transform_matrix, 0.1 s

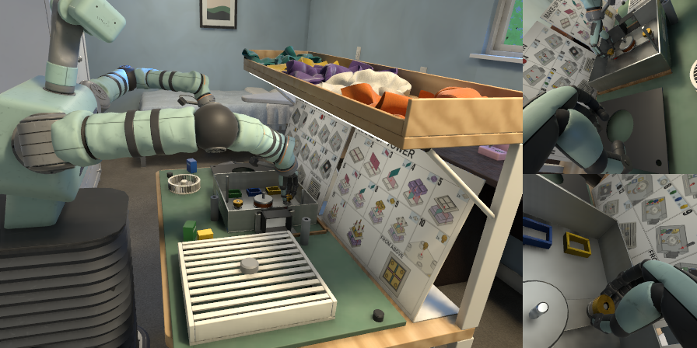R 660 -40 52, 0 0 -100, 70 71 0, 20, tips 12 23 104, 17 56 106, 4 56 105. L 499 285 145, 1 0 -100, -64 77 0, 19, tips 14 -17 90, 14 -61 92, 5 -36 62. Base. Camera 296 -978 521, 27 89 -37, 96 -27 4
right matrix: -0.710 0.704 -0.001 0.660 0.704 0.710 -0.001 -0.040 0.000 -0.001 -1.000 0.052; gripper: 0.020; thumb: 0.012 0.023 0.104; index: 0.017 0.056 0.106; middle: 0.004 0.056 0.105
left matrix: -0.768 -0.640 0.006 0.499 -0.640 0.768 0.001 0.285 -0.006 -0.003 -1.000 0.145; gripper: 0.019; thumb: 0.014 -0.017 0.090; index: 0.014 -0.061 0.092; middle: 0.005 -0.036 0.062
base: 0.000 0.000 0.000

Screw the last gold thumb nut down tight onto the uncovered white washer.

right matrix: -0.758 0.652 0.004 0.659 0.652 0.758 0.004 -0.041 0.000 0.006 -1.000 0.053; gripper: 0.005; thumb: 0.013 0.026 0.103; index: 0.017 0.053 0.105; middle: 0.004 0.055 0.104
left matrix: -0.768 -0.640 0.007 0.498 -0.640 0.768 0.002 0.285 -0.007 -0.003 -1.000 0.145; index: 0.013 -0.061 0.092; middle: 0.005 -0.037 0.062
